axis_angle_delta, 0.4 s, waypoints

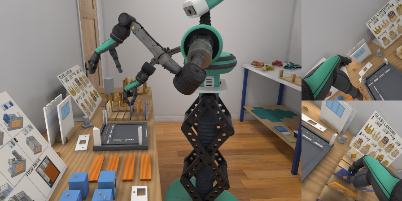R 401 138 93, 0 0 -100, 98 18 0, 0, tips 15 40 124, 24 54 125, 6 54 125, -10 40 63, -21 39 57. L 398 447 336, -1 0 -100, -99 -14 1, 96, tips 15 12 123, 21 -106 124, 4 -106 125, -13 -107 122, -28 -104 102. Base. Camera -20 1393 513, 23 -93 -30, -97 -23 -2

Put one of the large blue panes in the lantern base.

right position: 0.0 0.0 5.8; thumb: 0.2 1.9 -0.8; index: -0.2 -0.9 -0.4; middle: -0.1 -0.8 -0.4; ring: 0.0 0.0 -0.5; little: 0.0 0.1 -0.4
left position: 0.0 0.0 0.0
base: 0.0 0.0 0.0
